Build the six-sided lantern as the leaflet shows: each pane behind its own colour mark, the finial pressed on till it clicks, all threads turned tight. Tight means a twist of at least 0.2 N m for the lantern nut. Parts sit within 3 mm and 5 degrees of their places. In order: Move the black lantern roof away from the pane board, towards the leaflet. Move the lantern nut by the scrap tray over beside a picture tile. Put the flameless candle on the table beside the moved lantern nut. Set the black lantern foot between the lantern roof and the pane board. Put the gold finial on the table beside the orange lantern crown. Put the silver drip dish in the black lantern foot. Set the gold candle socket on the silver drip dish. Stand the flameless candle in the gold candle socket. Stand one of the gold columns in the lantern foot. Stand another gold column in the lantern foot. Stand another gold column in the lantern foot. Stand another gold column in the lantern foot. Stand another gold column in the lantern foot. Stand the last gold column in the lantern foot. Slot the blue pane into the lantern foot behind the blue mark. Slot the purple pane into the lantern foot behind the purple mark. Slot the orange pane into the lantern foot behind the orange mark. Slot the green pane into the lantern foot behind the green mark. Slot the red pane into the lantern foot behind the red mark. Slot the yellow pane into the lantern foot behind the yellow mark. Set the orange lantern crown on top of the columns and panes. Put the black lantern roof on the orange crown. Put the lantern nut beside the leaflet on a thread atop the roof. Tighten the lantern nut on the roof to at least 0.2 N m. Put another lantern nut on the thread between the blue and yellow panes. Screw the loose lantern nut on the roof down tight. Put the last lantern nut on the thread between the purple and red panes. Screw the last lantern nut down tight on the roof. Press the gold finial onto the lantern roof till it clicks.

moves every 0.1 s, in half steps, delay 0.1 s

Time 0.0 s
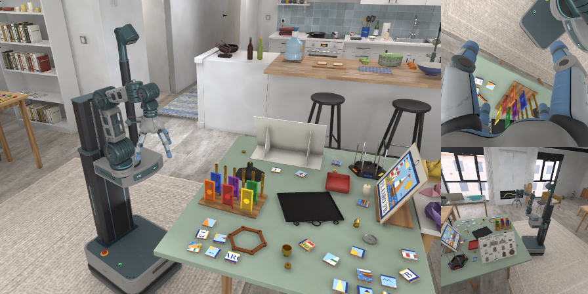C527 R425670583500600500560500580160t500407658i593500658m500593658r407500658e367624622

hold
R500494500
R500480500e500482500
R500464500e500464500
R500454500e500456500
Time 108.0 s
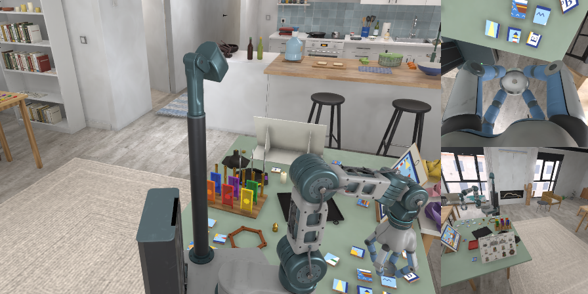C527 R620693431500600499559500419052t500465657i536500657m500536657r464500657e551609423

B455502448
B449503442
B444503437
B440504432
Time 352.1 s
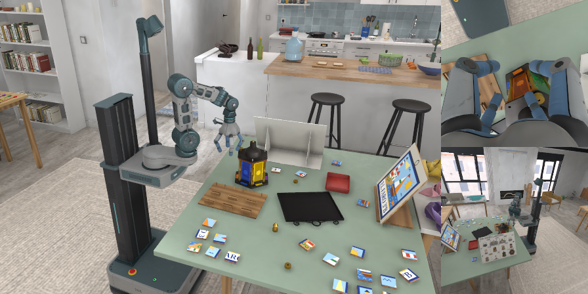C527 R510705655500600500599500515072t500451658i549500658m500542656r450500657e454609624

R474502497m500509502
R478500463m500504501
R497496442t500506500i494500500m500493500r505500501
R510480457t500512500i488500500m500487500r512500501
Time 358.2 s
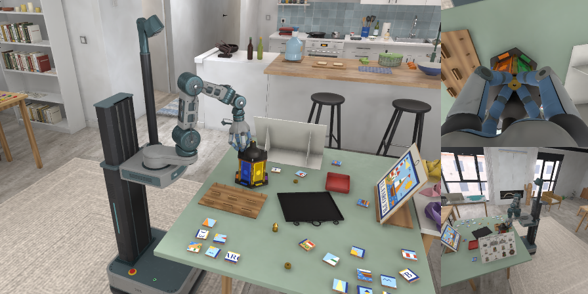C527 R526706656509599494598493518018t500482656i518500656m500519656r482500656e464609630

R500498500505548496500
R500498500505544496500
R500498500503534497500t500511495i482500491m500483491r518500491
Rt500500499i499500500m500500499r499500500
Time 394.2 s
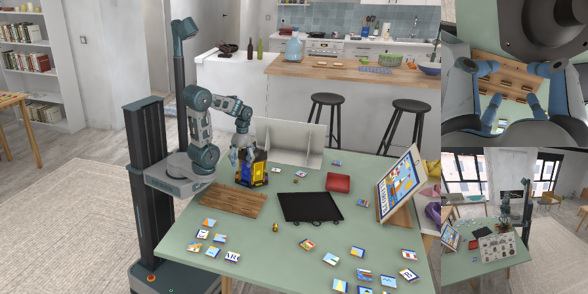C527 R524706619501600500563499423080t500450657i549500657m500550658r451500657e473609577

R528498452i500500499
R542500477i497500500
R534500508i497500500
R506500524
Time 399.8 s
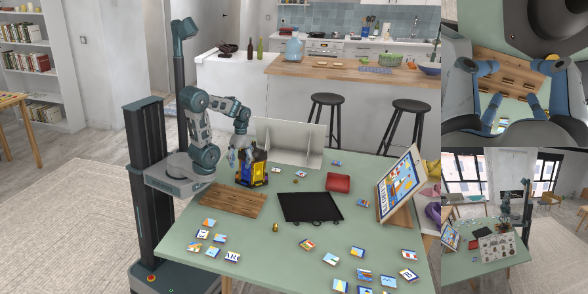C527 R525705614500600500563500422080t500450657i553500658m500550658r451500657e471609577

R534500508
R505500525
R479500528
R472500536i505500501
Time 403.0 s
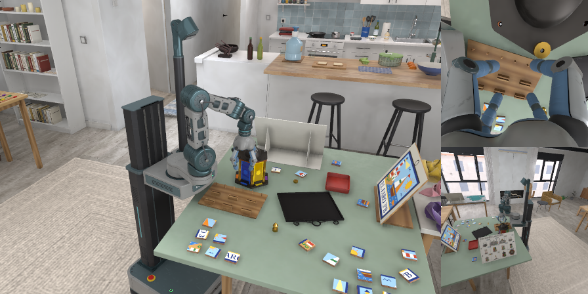C527 R529706613500600500563500422080t500450657i551500657m500550658r451500657e475609578

R480500525i501500500
R474500535i505500501
R479502541i507500501
R478502519i510500502
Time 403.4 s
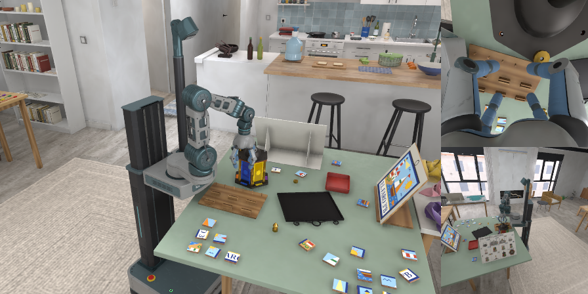C527 R526705618500600500563500422080t500450657i543500656m500550658r451500657e475609578

R477502488i511500502
R497500458i505500501
R529498450i499500500
R542500477
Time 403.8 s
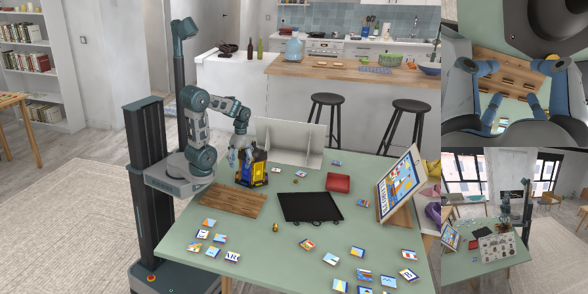C527 R524705614500600500563500422080t500450657i552500658m500550658r451500657e472609576

R534500508
R505500525
R481500527
R472500536
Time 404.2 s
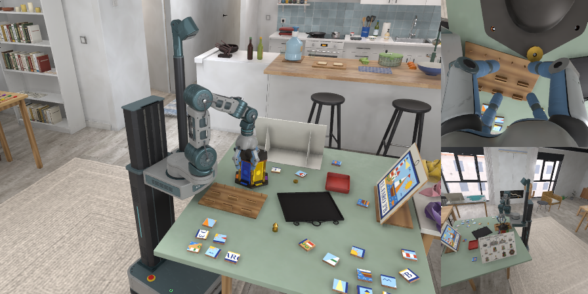C527 R529706614500600500562500422080t500450657i544500657m500550658r451500657e475609578

R478500539i508500501
R478502519i510500501
R477502488i511500501
R498500460i506500500
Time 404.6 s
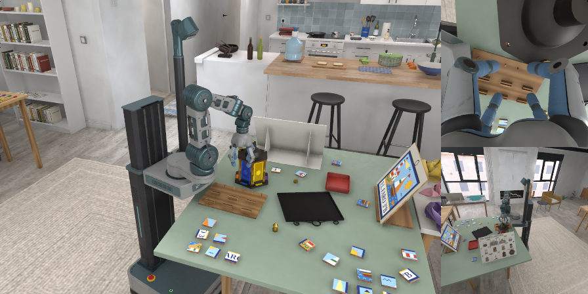C527 R524706619500600499563499422080t500450657i549500657m500550658r451500657e473609577

R528496451t500506500i494500500m500494500r506500500
R531480469t500512500i488500500m500488500r512500500
R518466495500498500500t500512500i488500500m500488500r512500500
R514468517504488498500t500512500i488500500m500487500r512500500
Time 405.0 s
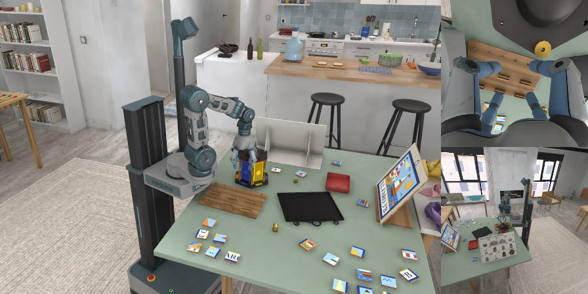C527 R528703612500600500563500423064t500459657i544500658m500542658r458500658e471609576

R524482530505478497500t500512500i488500500m500487500r512500500
R529492536506472499500t500510500i488500500m500489500r511500500
R530498538508472498500t500505500i494500500m500494500r505500500
R530500538508474498500t500503500i494500500m500496500r504500500
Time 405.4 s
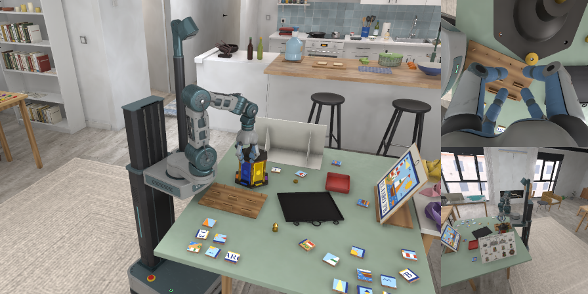C527 R533699618501600504575502434037t500472657i531500658m500528658r471500658e476609579

R532502537508476498500t500502500i496500499m500496499r504500499
R527510533507478496500t500505498i492500497m500491497r509500497
R520518523505482497500t500500501i498500500m500500499r501500500
R509514511t500499501m500502501r498500501
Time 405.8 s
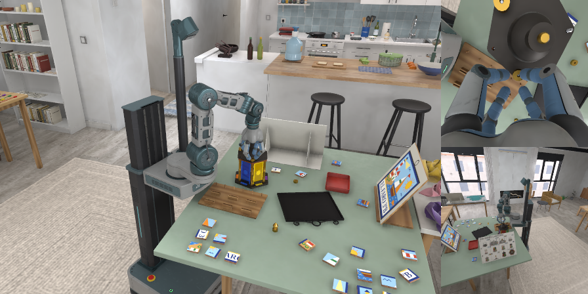C527 R539701626501600509585504448027t500476657i525500656m500522656r477500656e482609583

R502506504
Rt500499500m500502501
R500500500
R500502500
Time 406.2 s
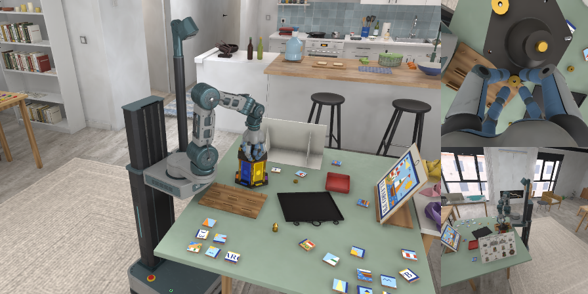C527 R539702627501599510587504450032t500474658i526500657m500526658r474500657e483609584

R500514500
R499524498
R502518499
R500506500
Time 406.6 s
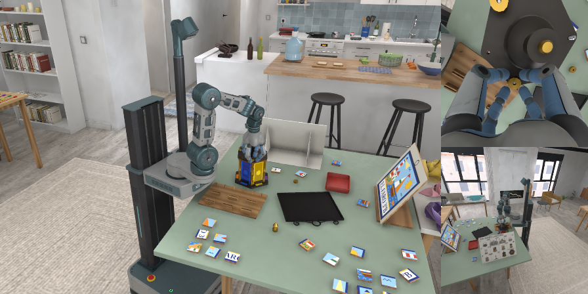C527 R540706627501599510587504450033t500474658i526500657m500526658r474500658e484609585

hold
hold
Rt500506500i495500500m500495500r505500500
hold
Rt500506500i495500500m500494500r505500500
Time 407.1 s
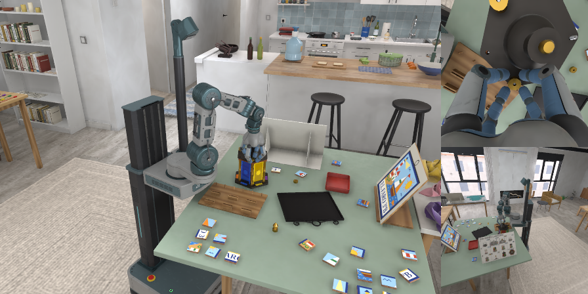C527 R539706627501599510587504450028t500477658i523500658m500524658r476500658e484609585

Rt500506500i495500500m500494500r505500500
Ri495500500m500499500r505500500
Rt500505497i493500497m500492496r507500497
Rt500512493i482500490m500481489r518500490
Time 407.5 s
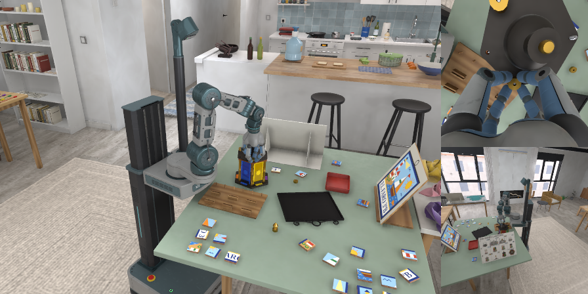C527 R539705627501599510587504450019t500482658i519500658m500520658r480500658e484609585

Rt500516490i476500485m500475485r524500485
R500500500500502500500t500514492i479500487m500478487r522500487
R500500500501522502500
R500498500500542504500i479500487m500478487r521500487
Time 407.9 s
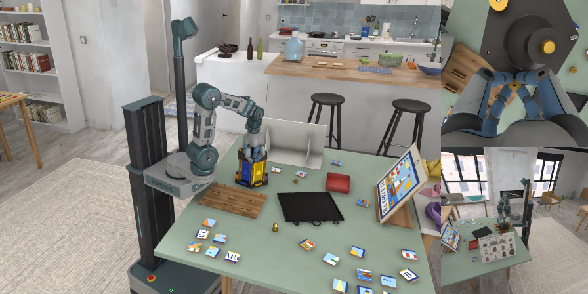C527 R539706627501599510585504448014t500484656i516500656m500517656r483500656e484609585

R500498500501552506500t500515492i477500486m500476486r523500486
R500498500501554506500t500516491i475500485m500475485r525500485
R500498500501552506500i475500484r526500484
R500500500500550504500m500474484
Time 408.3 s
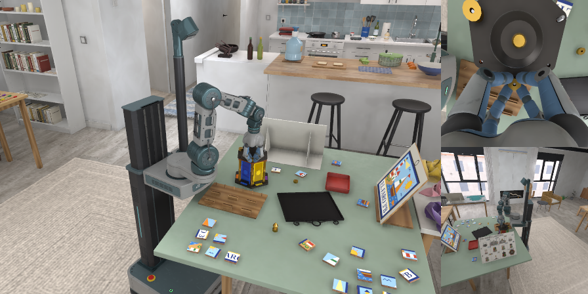C527 R540706627501599510560507420016t500483657i517500657m500518657r482500657e485609585

R500500500502546504500
R500500500502538504500t500514493i479500488m500479489r521500488
R500500500502522504500t500505498i493500497m500492497r508500497
R500500500501508502500t500499500i501500500m500501500r499500500
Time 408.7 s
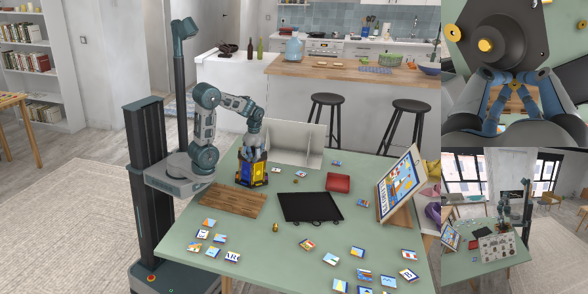C527 R540706627501599510533509406018t500482657i518500657m500519657r481500657e484609585

Rt500498500i503500500m500503500r498500500
Rt500496499i504500499m500504499r496500499
Rt500494499i506500499m500506499r495500499
Rt500495500i505500500m500505500r495500500
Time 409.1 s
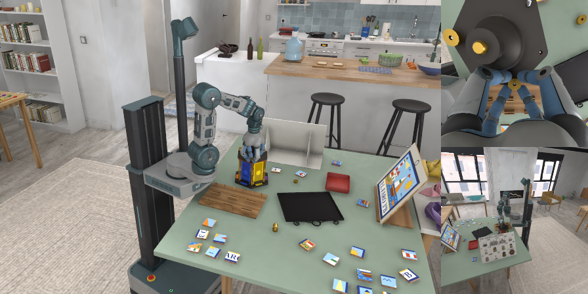C527 R540706627501599510531510405025t500478657i522500657m500523657r478500657e484609585

Ri503500501m500502501r497500501
R500500500500494500500
R500500500500460496500
R500500500500424491500
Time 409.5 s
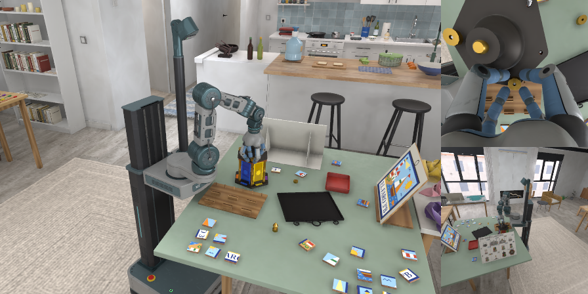C527 R540706627501599511536510407032t500474657i526500657m500526658r474500658e484609585

R500498500499406489500
R500498500497408490500
R500500500499442494500
hold
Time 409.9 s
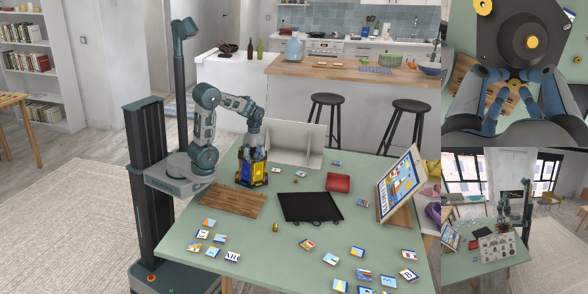C527 R540706627501599510585504447032t500474657i526500657m500526658r474500658e484609585

R500500500500496500500
Rt500505500i494500500m500495500r506500499
R500500500t500510500i490500500
Rt500507500i495500500m500495500r506500500
